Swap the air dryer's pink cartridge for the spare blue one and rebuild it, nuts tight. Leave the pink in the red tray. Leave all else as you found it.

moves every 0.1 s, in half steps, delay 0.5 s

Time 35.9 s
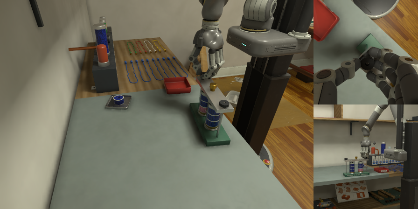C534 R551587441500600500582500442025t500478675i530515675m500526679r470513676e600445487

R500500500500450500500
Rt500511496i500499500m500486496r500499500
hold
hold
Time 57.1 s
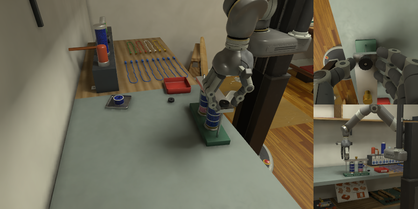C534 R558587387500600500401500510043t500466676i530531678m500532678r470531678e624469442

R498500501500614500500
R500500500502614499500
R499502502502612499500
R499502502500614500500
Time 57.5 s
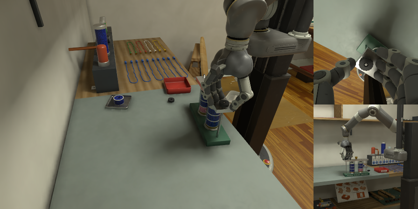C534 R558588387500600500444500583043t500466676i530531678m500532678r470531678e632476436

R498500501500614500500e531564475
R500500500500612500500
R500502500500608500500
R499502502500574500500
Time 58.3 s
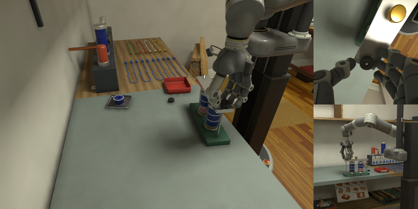C534 R557588387500600500591500540043t500466676i530531678m500532678r470531678e647500424

R500500500500494500500t500511500i500490500m500489500r500490500
R500500500500480500500t500503499i500499500m500499499r500499500
R498500501500464500500t500508498i500496499m500496499r500496499
R498500499500434500500t500510496i500496498m500495498r500496498
R499498498500406500500t500513495i500493498m500492498r500493498
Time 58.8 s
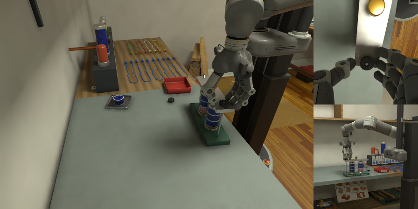C534 R557588387500600500598500519043t500466676i530531678m500532678r470531678e649506422

R500498500500394500500t500510497
R501498502500390500500t500510497i500496499m500490497r500496499
R501498502501390502500i500497500m500489498r500497500e477450523
R501498502501392502500t500510497i500497500r500497500
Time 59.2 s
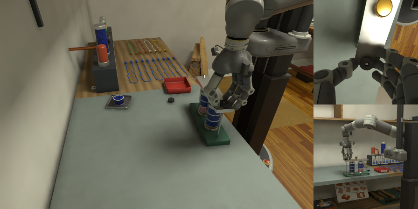C534 R557588387500600500594500533032t500472675i530527678m500528678r470526678e648503423

R501498504500392500500m500488497
R499498504500390500500t500510497i500498500r500498500
R499498504498390501500t500511497m500487497
R499498502500392500500e464462526
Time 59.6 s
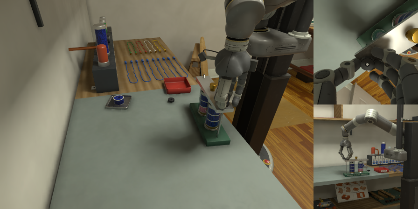C534 R557588386501600500544500590026t500478674i530520676m500527678r470520676e642491427

R497500503500392500500i500499500m500487497r500499500
R497500503500390500500t500512496i500498500m500486497r500498500
R495498503500390500500e461470525
R494500502500392500500t500513496
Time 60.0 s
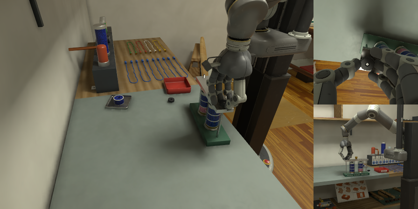C534 R558588386500600500462500593026t500478674i530517676m500527678r470517676e636480433

R496500501500392500500
R496500501499392498500
R496502499499392498500e462484519
R494500500500390500500
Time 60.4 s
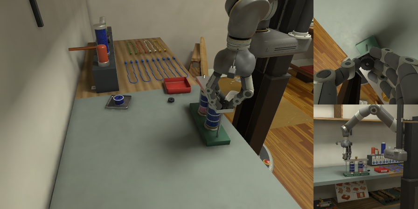C534 R559588387500600500406500534026t500478675i530516676m500527679r470516676e627471440

R496500499500390500500
R496502499500392500500t500512495m500488496
R495500497500392500500i500501500r500501500e467494515
R497502497500390500500t500511496
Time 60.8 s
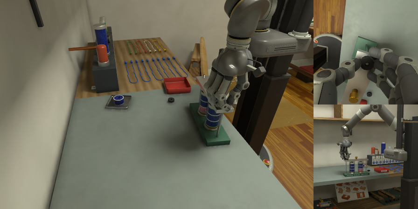C534 R558587388500600500412500453025t500478675i530515676m500527679r470515676e619466445

R497502497500390500500t500512496
R498500499499392498500t500513495i500499500m500488496r500499500e468498513
R497500497501392498500m500487496
R499502496500392500500t500513495m500486496
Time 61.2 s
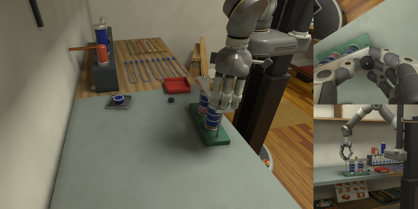C534 R558587388500600500476500403025t500477675i530515676m500526679r470515676e611462450

R501502498500390500500i500499500m500485496r500499500
R501500498500398500500
R501502498500438500500
R502500499500480500500
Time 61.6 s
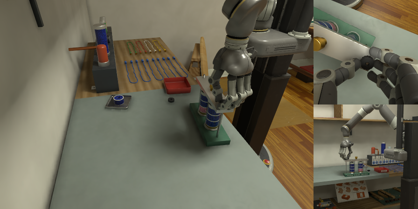C534 R557587388500600500557500418026t500478675i530515676m500527679r470515676e604461454

hold
Rt500511496
Rt500508497m500489497
Rt500503499m500496499
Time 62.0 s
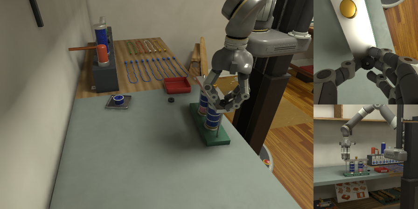C534 R557587387500600500599500485025t500478675i530514676m500527679r470514676e597461457

R502502501500504500500t500499500i500501500m500501500r500501500
R502502501500514500500t500498500i500502500m500502500r500503500
R502500501500528500500t500497500i500504500m500503500r500504500e514502492
R502500501500560500500t500496500i500505500m500504500r500505500
R501500502500592500500t500491500i500513501m500506499r500513501
